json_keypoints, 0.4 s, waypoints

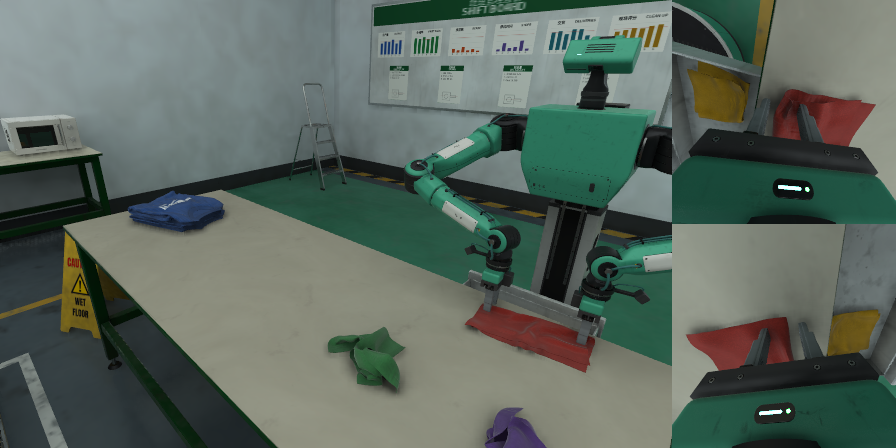R 535 -42 814, 3 0 -100, -100 -8 -3, 43. L 509 196 814, 4 0 -100, 99 9 4, 41. Base. Camera 1563 296 1459, -67 -64 -37, -69 72 0
{"right": {"points": [531.3, -42.2, 933.7, 566.6, -39.4, 814.9, 504.1, -44.4, 812.7]}, "left": {"points": [504.8, 196.0, 933.8, 539.4, 198.9, 815.0, 479.0, 193.2, 812.7]}, "base": [0.0, 0.0, 0.000]}

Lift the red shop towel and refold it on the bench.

{"right": {"points": [532.6, -41.9, 932.3, 565.0, -39.4, 813.5, 509.4, -43.8, 811.3]}, "left": {"points": [506.6, 195.5, 931.4, 538.9, 199.1, 812.5, 483.5, 193.9, 810.4]}}
